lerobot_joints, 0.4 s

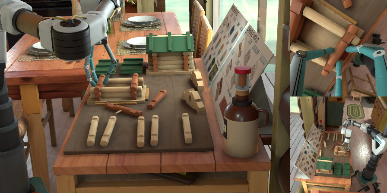R joints 70 71 -63 131 -94 97 83, 349 -239 70, 1 2 -100, -91 42 0, 34, tips 0 -18 201, 22 14 199, -22 14 200. Torso joints 313. Base. Camera -116 -1828 620, 35 87 -35, 92 -39 -4
{"j1.pos": 69.5, "j2.pos": 71.0, "j3.pos": -63.2, "j4.pos": 130.8, "j5.pos": -93.5, "j6.pos": 96.7, "j7.pos": 82.6, "grip.pos": 20, "thumb_x.pos": 0.0, "thumb_y.pos": -18.5, "thumb_z.pos": 201.4, "index_x.pos": 22.0, "index_y.pos": 14.1, "index_z.pos": 198.9, "middle_x.pos": -22.1, "middle_y.pos": 13.7, "middle_z.pos": 200.0, "t1.pos": 312.6, "forward.pos": 0.0, "left.pos": 0.0, "turn_left.pos": 0.0}

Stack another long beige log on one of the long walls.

{"j1.pos": 74.3, "j2.pos": 73.9, "j3.pos": -62.9, "j4.pos": 131.0, "j5.pos": -88.7, "j6.pos": 98.6, "j7.pos": 80.8, "grip.pos": 35, "thumb_x.pos": 0.0, "thumb_y.pos": -33.6, "thumb_z.pos": 199.9, "index_x.pos": 33.4, "index_y.pos": 19.6, "index_z.pos": 199.4, "middle_x.pos": -32.3, "middle_y.pos": 18.7, "middle_z.pos": 199.5, "t1.pos": 311.1, "forward.pos": 0.0, "left.pos": 0.0, "turn_left.pos": 0.0}
